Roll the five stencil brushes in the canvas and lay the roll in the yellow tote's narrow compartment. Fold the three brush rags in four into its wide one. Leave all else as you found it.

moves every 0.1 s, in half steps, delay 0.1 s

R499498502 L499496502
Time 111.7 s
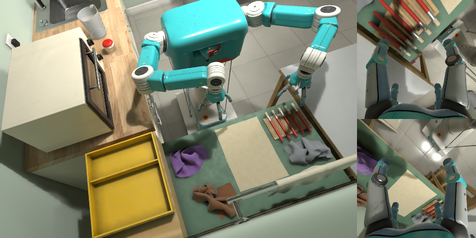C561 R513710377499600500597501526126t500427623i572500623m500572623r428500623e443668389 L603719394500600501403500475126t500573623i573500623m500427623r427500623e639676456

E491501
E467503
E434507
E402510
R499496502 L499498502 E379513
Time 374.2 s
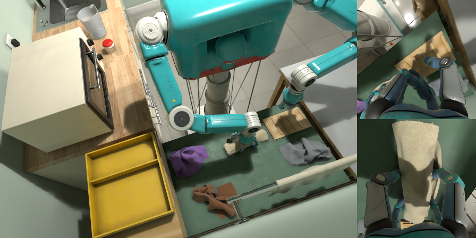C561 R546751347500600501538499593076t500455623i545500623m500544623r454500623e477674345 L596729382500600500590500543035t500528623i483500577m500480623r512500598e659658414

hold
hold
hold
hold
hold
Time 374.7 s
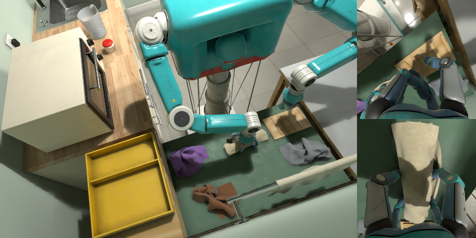C561 R546751347500600501538499593076t500455623i545500623m500544623r454500623e477674345 L596729382500600500590500543035t500528623i483500577m500480623r512500598e659658414

hold
hold
hold
hold
hold
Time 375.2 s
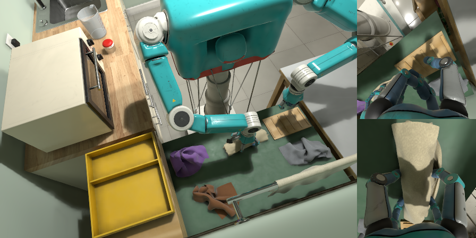C561 R546751347500600501538499593076t500455623i545500623m500544623r454500623e477674345 L596729382500600500590500543035t500528623i483500577m500480623r512500598e659658414

hold
hold
hold
hold
hold
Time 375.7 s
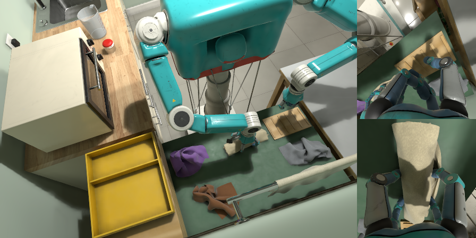C561 R546751347500600501538499593076t500455623i545500623m500544623r454500623e477674345 L596729382500600500590500543035t500528623i483500577m500480623r512500598e659658414

hold
hold
hold
hold
hold
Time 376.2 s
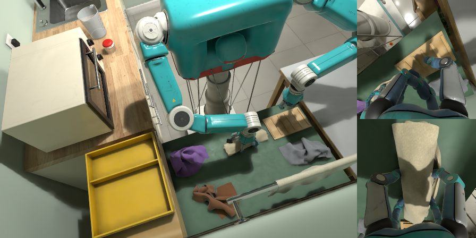C561 R546751347500600501538499593076t500455623i545500623m500544623r454500623e477674345 L596729382500600500590500543035t500528623i483500577m500480623r512500598e659658414

hold
R500504500498500500500
hold
hold
hold
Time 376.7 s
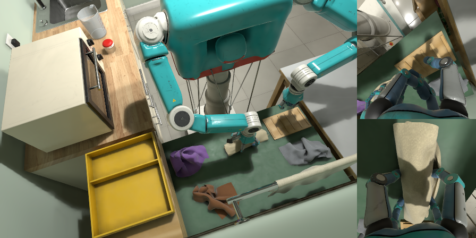C561 R546751346500600500538500593077t500455623i545500623m500544623r454500623e477673345 L596729382500600500590500543035t500528623i483500577m500480623r512500598e659658414

hold
hold
hold
hold
hold
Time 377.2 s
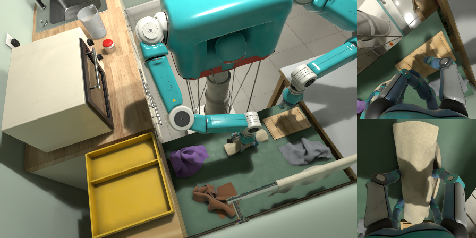C561 R546751346500600500538500593076t500455623i545500623m500544623r454500623e477673345 L596729382500600500590500543035t500528623i483500577m500480623r512500598e659658414

hold
hold
hold
hold
hold
hold
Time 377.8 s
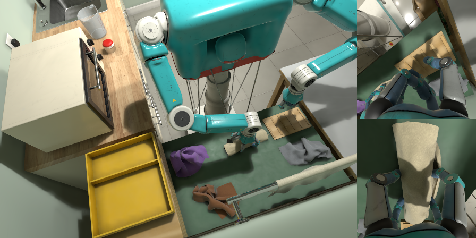C561 R546751346500600500538500593076t500455623i545500623m500544623r454500623e478673345 L596729382500600500590500543035t500528623i483500577m500480623r512500598e659658414

hold
hold
hold
hold
hold
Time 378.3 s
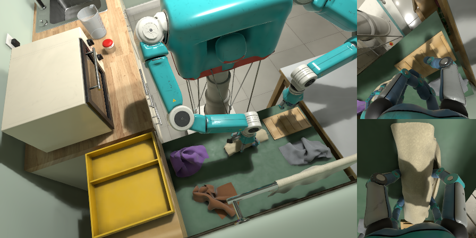C561 R546751346500600500538500593076t500455623i545500623m500544623r454500623e478673345 L596729382500600500590500543035t500528623i483500577m500480623r512500598e659658414

hold
hold
hold
hold
hold
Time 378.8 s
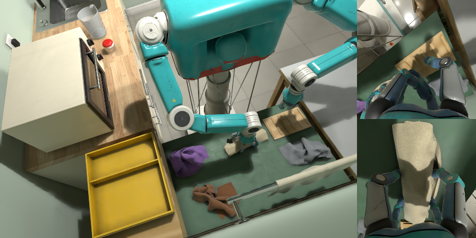C561 R546751346500600500538500593077t500455623i545500623m500544623r454500623e477673345 L596729382500600500590500543035t500528623i483500577m500480623r512500598e659658414

hold
hold
hold
hold
hold
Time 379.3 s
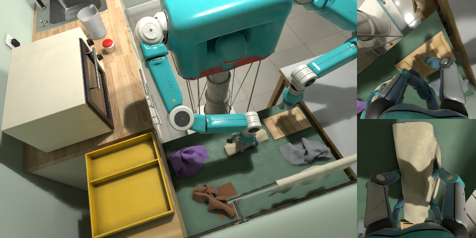C561 R546751346500600500538500593076t500455623i545500623m500544623r454500623e478673345 L596729382500600500590500543035t500528623i483500577m500480623r512500598e659658414

hold
hold
hold
hold
hold
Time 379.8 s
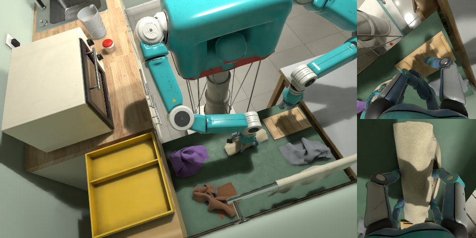C561 R546751346500600500538500593077t500455623i545500623m500544623r454500623e478673345 L596729382500600500590500543035t500528623i483500577m500480623r512500598e659658414

R498504501
hold
hold
hold
hold
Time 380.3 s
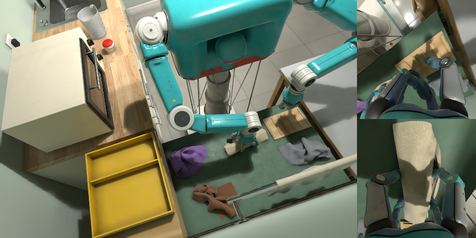C561 R546751346500600500538500593076t500455623i545500623m500544623r454500623e477673345 L596729382500600500590500543035t500528623i483500577m500480623r512500598e659658414

hold
hold
hold
hold
hold
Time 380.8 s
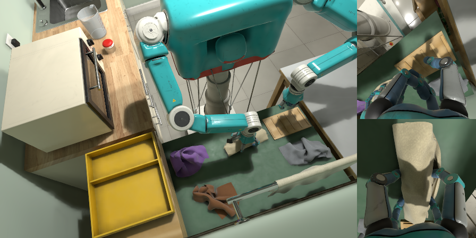C561 R546751346500600500538500593076t500455623i545500623m500544623r454500623e477673345 L596729382500600500590500543035t500528623i483500577m500480623r512500598e659658414

hold
hold
hold
hold
hold
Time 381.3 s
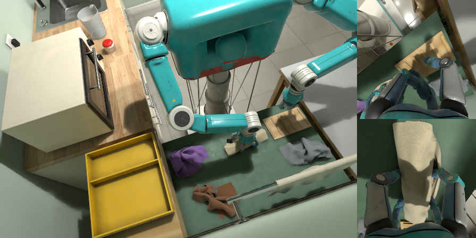C561 R546751346500600500538500593077t500455623i545500623m500544623r454500623e477673345 L596729382500600500590500543035t500528623i483500577m500480623r512500598e659658414

hold
hold
hold
hold
hold
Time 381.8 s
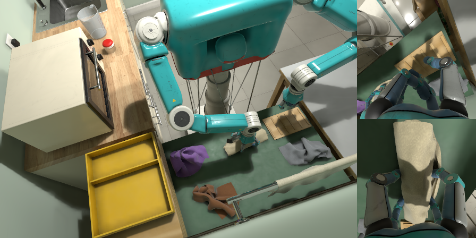C561 R546751346500600500538500593076t500455623i545500623m500544623r454500623e477673345 L596729382500600500590500543035t500528623i483500577m500480623r512500598e659658414

hold
hold
hold
hold
hold
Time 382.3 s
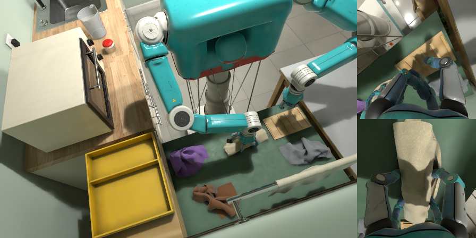C561 R546751346500600500538500593076t500455623i545500623m500544623r454500623e477673345 L596729382500600500590500543035t500528623i483500577m500480623r512500598e659658414

hold
hold
hold
hold
hold
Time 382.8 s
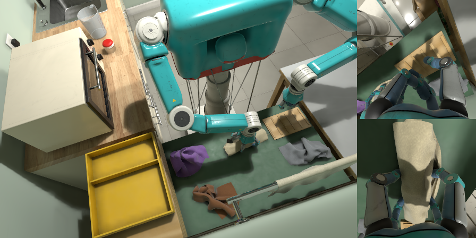C561 R546751346500600500538500593076t500455623i545500623m500544623r454500623e477673345 L596729382500600500590500543035t500528623i483500577m500480623r512500598e659658414

hold
hold
hold
hold
hold
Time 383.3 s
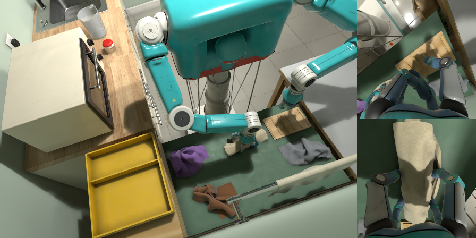C561 R546751346500600500538500593076t500455623i545500623m500544623r454500623e477674345 L596729382500600500590500543035t500528623i483500577m500480623r512500598e659658414

hold
hold
hold
hold
hold
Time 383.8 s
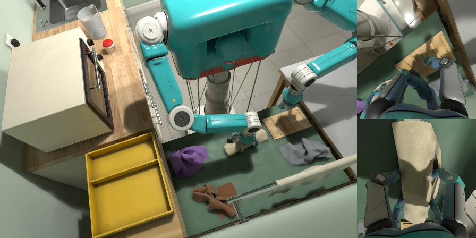C561 R546751346500600500538500593076t500455623i545500623m500544623r454500623e477674345 L596729382500600500590500543035t500528623i483500577m500480623r512500598e659658414

R498498501
R498492501500502500500
R500488500
R500486500498502500500
R498486500498504500500t500514498i480500496m500482497r519500497
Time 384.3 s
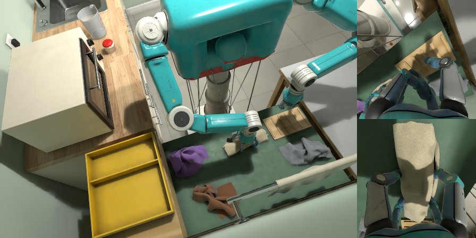C561 R546748347500600500539500592068t500459623i540500623m500540623r460500622e477672344 L596729382500600500590500543035t500528623i483500577m500480623r512500598e659658414

R498486500t500510499i485500497m500486498r513500498
R498482501500504500500i494500500m500494500r506500500
R500476502t500506500i495500500m500496500r505500500
R500474502500504500500t500506499i494500499m500494499r506500499
R500474500500504500500t500507499i492500498m500492498r508500498
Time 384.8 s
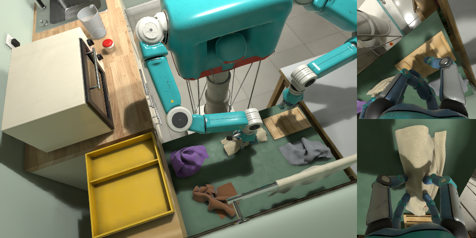C561 R546743347500600500542500591043t500470622i525500621m500527621r473500621e476671342 L596729382500600500590500543035t500528623i483500577m500480623r512500598e659658414

R500476500500504500500t500507499i491500498m500491498r509500498
R500476502t500498502i504500503m500502503r497500503
R500484502500502500500t500500503i502500504m500502504r498500504
Rt500500502i502500503m500501503r499500503
Rt500503501i498500501m500497501
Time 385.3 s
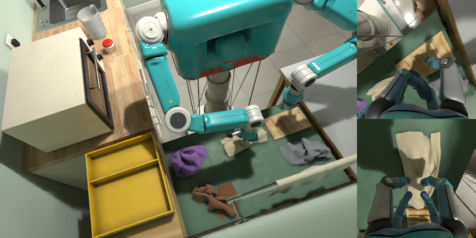C561 R545739346500600500545500590036t500474623i522500623m500523623r476500623e475669341 L596729382500600500590500543035t500528623i483500577m500480623r512500598e659658414

Rt500505500i496500500m500495500r505500500
Rt500505500i496500500m500495500r505500500
Rt500505500i496500500m500495500r505500500
Rt500505500i495500500m500494500r505500500
Rt500505500i495500500m500494500r505500500
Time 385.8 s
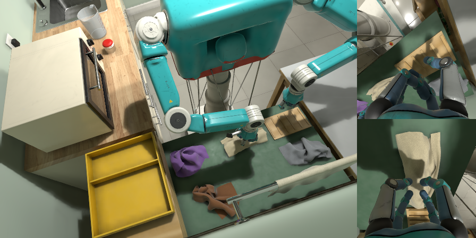C561 R545739346500600500545500590022t500482623i517500623m500517623r482500623e475669341 L596729382500600500590500543035t500528623i483500577m500480623r512500598e659658414

Rt500505500i495500500m500494500r505500500
Rt500505500i495500500m500494500r505500500
Rt500505500i495500500m500494500r505500500
Rt500505500i495500500m500494500r505500500
Rt500505500i495500500m500494499r506500500
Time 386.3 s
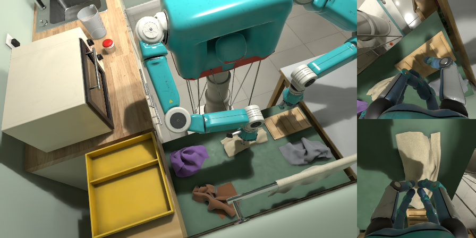C561 R545739346500600500545500590008t500488623i511500623m500509624r488500623e475669341 L596729382500600500590500543035t500528623i483500577m500480623r512500598e659658414

Rt500505500i495500500m500494499r506500500
Rm500497499r504500500
R496494501500496500500t500491499i509500499m500511499r491500499 L494498499500494500500
R492492500500492500500t500485500i518500499m500520499r483500499 L487498495500486500500
R488490499500488500500t500482500i520500499m500521499r481500499 L481498493500480500500
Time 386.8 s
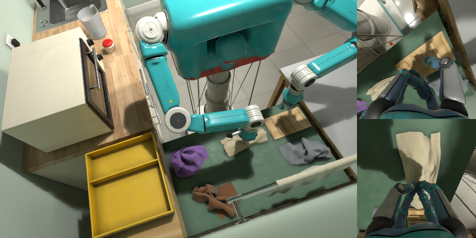C561 R545738346500600500543500590008t500489623i511500624m500510624r489500624e474669340 L595729381500600500589500546035t500528623i483500577m500480623r512500598e658659413

R486490498500486500500t500486500i515500500r485500500 L479498493500478500500
R484490498500486500500 L479498493500476500500
R482490499500484500500 L478500490500474500500
R480490499500482500500 L476500490498472500500
R480490499500482500500 L472500487498468500500
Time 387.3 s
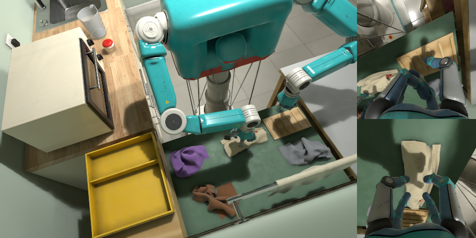C561 R541736346500600500529500596043t500472623i528500623m500528623r472500623e470667338 L590730379500600500576500565035t500528623i483500577m500480623r512500598e654665410

R477492500500480500500 L471500486500466500500
R475492500500478500500 L471500486500466500500
R474494497500478500500 L471502484500464500500
R471496499500476500500 L472504482500464500500
R471498501500472500500 L472504482500464500500
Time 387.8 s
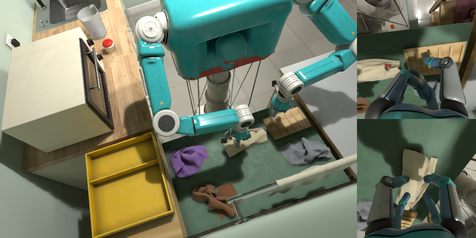C561 R533735345500600500507500600044t500472623i528500623m500529623r472500623e464664335 L581731374500600500548500588035t500528623i483500577m500480623r512500598e646673406

R471498499500470500500 L473506485498464500500
R471500501500470500500 L473510485498466500500
R470502503500472500500 L475510483500468500500
R471502501500474500500 L477512484500468502500
R473502501500476500500 L481512485498470500500
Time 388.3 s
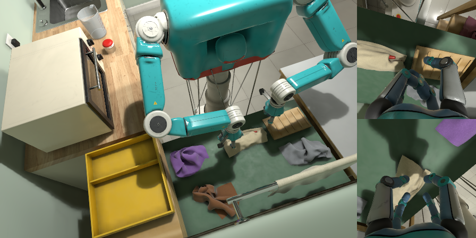C561 R526735345500600500482500598044t500472623i528500623m500529623r472500623e457661333 L575733369500600500520500598035t500528623i483500577m500480623r512500598e637680404

R475502502500478500500 L483510485498474500500
R477502502500478500500 L483510487500476500500
R479504503500480500500 L485512488500478500500
R479504503500482500500 L487510488500480500500
R485502502500488500500 L489506493500486500500
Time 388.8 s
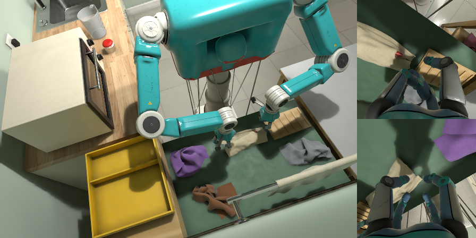C561 R519737345500600500462500592044t500472623i528500623m500529623r472500623e452659332 L570737365500600500496500600035t500528623i483500577m500480623r512500598e631685404

L497502497498494500500
hold
hold
Rt500502500i498500500m500499500
Rt500510500i494500501m500494500r506500501
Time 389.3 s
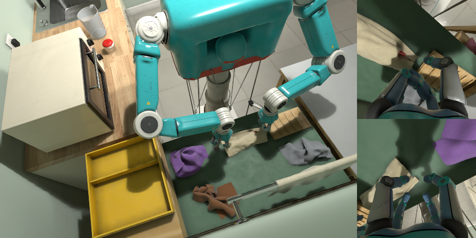C561 R518737345500600500458500591044t500472623i528500623m500529623r472500623e451659332 L569738364500600499491501600035t500528623i483500577m500480623r512500598e630685404

Ri487500496r512500497
Ri487500495r513500495
Ri487500495m500498500r513500495
Ri488500494r513500494
Ri488500493r512500493
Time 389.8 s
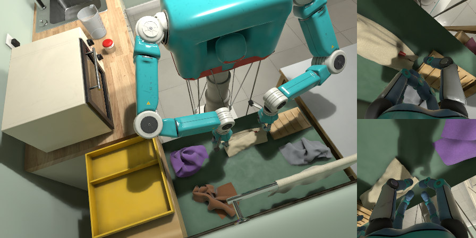C561 R518737345500600500458500591028t500482623i512500619m500523623r487500619e451659332 L569738364500600499491501600035t500528623i483500577m500480623r512500598e630685404

Ri488500493r512500493
Ri489500492r511500492
Ri490500492r511500492
Ri490500492r510500492
Ri490500492r510500492
Ri490500492r510500492
Rr510500492 Lt500495500m500505500
Ri490500492
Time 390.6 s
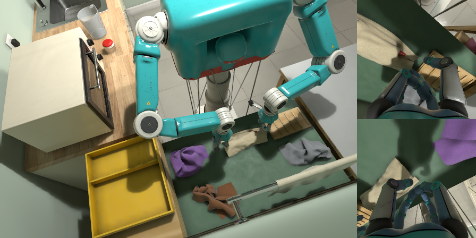C561 R518737345500600500458500591028t500482623i504500612m500523623r495500613e451659332 L569738364500600499491501600034t500528623i483500577m500481623r512500598e630685404

Rr510500492
Ri490500491
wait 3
Lt500498499
hold
hold
R500508506 L497504503
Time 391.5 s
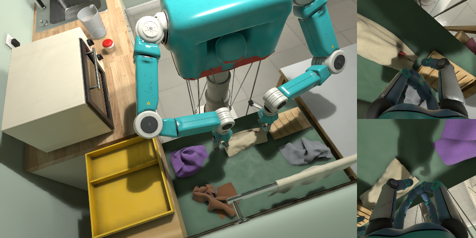C561 R518737345500600500458500591028t500482623i504500612m500523623r496500613e451659332 L569738364500600499491501600023t500522622i483500577m500485623r512500598e630685404

R503518511 L495512503
R505522514 L493518504
R507524514 L493520504
R505526514 L495522503
R504526509 L497522503
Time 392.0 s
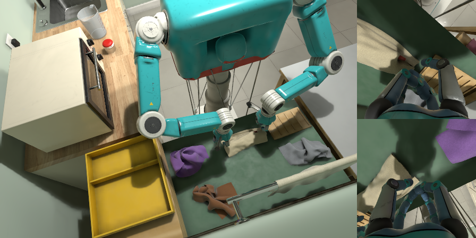C561 R519744348500600500458500591028t500482623i504500612m500523623r496500613e453664335 L568743365500600499491501600023t500521622i483500577m500485623r512500598e628687405

R502524507 L500520502
R500520502 L500518502
R500516502 L500516502
R500514502 L498512500
R500510502 L500510500
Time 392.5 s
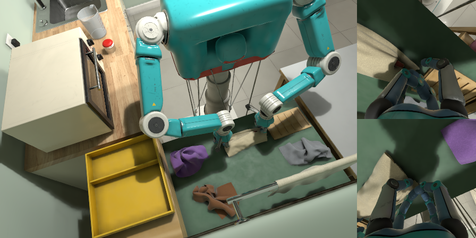C561 R520750349500600500458500591028t500482623i504500612m500523623r496500613e455667337 L567749365500600499491501600023t500521622i483500577m500485623r512500598e627688406

R500506500 L501508502
R500502500 L500504502
hold
hold
hold
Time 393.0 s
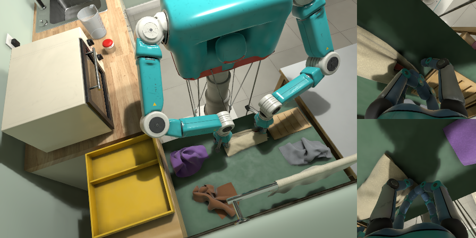C561 R520751349500600500458500591028t500482623i504500612m500523623r496500613e455667337 L567750365500600499491501600022t500521622i483500577m500486623r512500598e627689406

hold
Rr509500495
Rr500500503
hold
hold
Ri490500491r501500502
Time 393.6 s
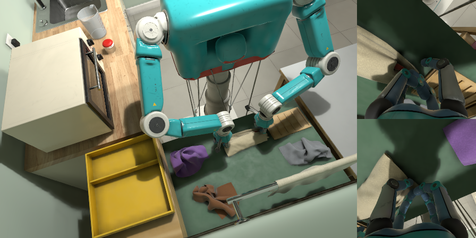C561 R520751349500600500458500591028t500482623i498500607m500523623r491500618e455667337 L567750365500600499491501600022t500521622i483500577m500486623r512500598e627689406

Ri491500491r501500502
Ri492500490
Ri493500490r498500503
Ri493500490r497500503
Ri494500489r496500503
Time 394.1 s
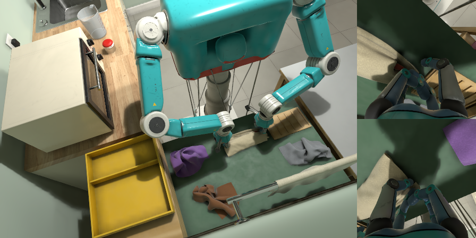C561 R520751349500600500458500591028t500482623i487500594m500523623r491500621e455667337 L567750365500600499491501600022t500521622i483500577m500486623r512500598e627689406

Ri495500490
Ri497500492
Ri499500493
Ri500500495
Ri500500496
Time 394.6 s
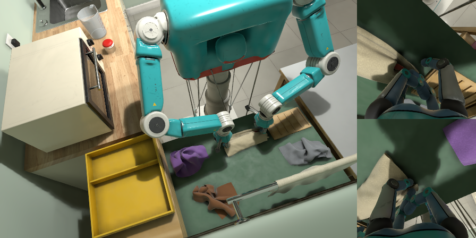C561 R520751349500600500458500591028t500482623i483500581m500523623r488500623e455667337 L567750365500600499491501600022t500521622i483500577m500486623r512500598e627689406

hold
hold
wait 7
Rr513500493
hold
Rr512500493
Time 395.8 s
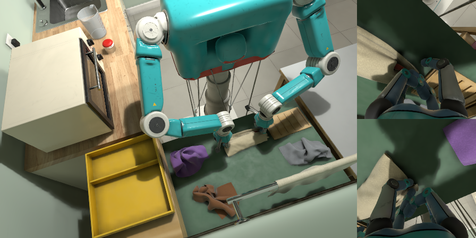C561 R520751349500600500458500591028t500482623i482500580m500523623r493500621e455667337 L567750365500600499491501600022t500521622i483500577m500486623r512500598e627689406

Rr512500492
Rr511500491
Rr509500492
Rr506500493
Rr505500494
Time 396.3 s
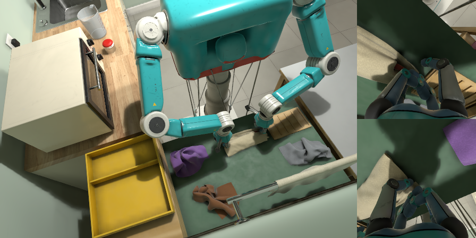C561 R520751349500600500458500591028t500482623i483500579m500523623r508500609e455667337 L567750365500600499491501600022t500521622i483500577m500486623r512500598e627689406

Rr504500494
Rr504500494
Rr504500494
Rr503500494
Rr503500494
hold
Lt500492503m500510497
Lt500489501
Lt500488499m500510496
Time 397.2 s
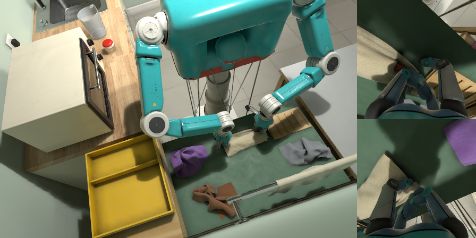C561 R520751349500600500458500591028t500482623i483500579m500523623r511500602e455667337 L567750365500600499491501600016t500518624i483500577m500489622r512500598e627689406

Lt500484494m500510495
Lt500486494m500508496
Lt500489494
Lt500491494
Lt500493495
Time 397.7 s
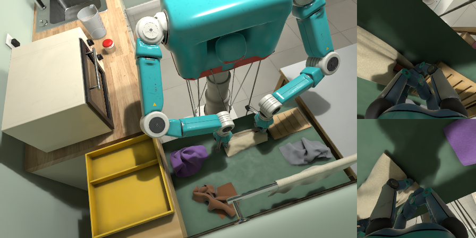C561 R520751349500600500458500591028t500482623i483500579m500523623r511500602e455667337 L567750365500600499491501600000t500505621i483500577m500496619r512500598e627689406

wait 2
Rt500511500m500494501
Rt500513497m500492499
Rt500514496m500491499
Rt500513494m500490497
Rm500490497 Lt500492495
